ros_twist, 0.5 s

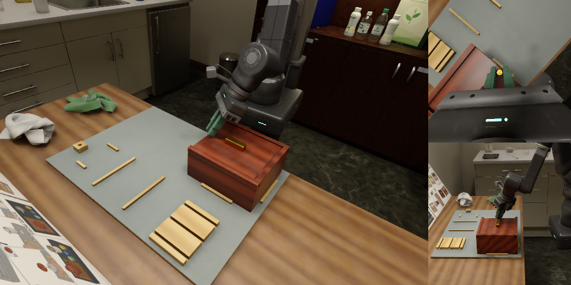R 449 -5 123, 29 -34 -89, -77 -64 -1, 15. Base. Camera 974 274 539, -70 -36 -61, -51 86 8

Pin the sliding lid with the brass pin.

twist: {linear: {x: 0.000, y: -0.001, z: 0.006}, angular: {x: 0.00, y: 0.00, z: 0.00}}
gripper: {position: 0.030}
cmd_vel: {linear: {x: 0.000, y: 0.000}, angular: {z: 0.000}}
